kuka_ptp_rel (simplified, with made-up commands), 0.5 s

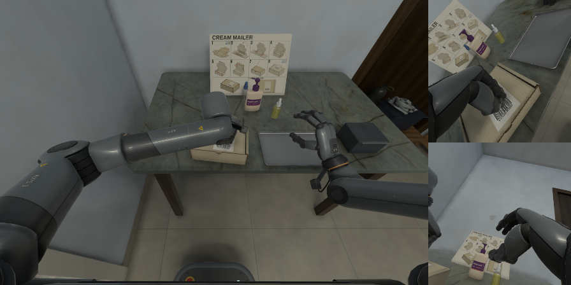R joints 47 97 -92 132 101 66 -13, 530 -269 935, 83 46 -32, 40 -9 91, 49, tips 17 14 124, 27 80 125, 6 80 124, -16 80 121. L joints 57 32 -65 103 42 -74 53, 556 -56 834, -11 5 -99, -88 46 12, 0, tips 15 -38 121, 24 -49 124, 6 -50 125, -13 -51 121. Torso joints 580. Base. Head 0 50. Camera 127 0 1331, 64 0 -77, 0 -100 0

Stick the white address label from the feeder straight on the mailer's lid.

R: PTP_REL {A1 -0.04, A2 -0.15, A3 -0.03, A4 -0.24, A5 -0.06, A6 0.02, A7 0.14}
R: GRIP(49.7)
L: PTP_REL {A1 -3.44, A2 3.41, A3 -0.22, A4 6.61, A5 -2.36, A6 -1.19, A7 1.99}
L: SET_thumb({thumb_x 0.3, thumb_y -0.9, thumb_z 0.7})
L: SET_middle({middle_x 0.0, middle_y 1.0, middle_z 0.0})
